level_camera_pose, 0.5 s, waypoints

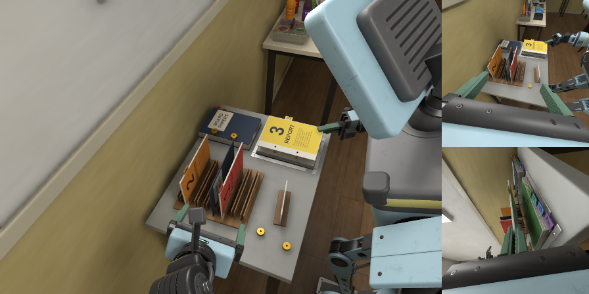R 317 833 795, -99 6 -12, 5 99 11, 3. L -52 567 299, 14 54 83, 94 20 -29, 110. Base. Camera 900, -5 75 66, 100 6 0
R579708449401506488505599511003 L487642325514554583594520471110 B500500500

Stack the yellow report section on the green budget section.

R579715449401506488505599511000 L487642325514554583594519471110
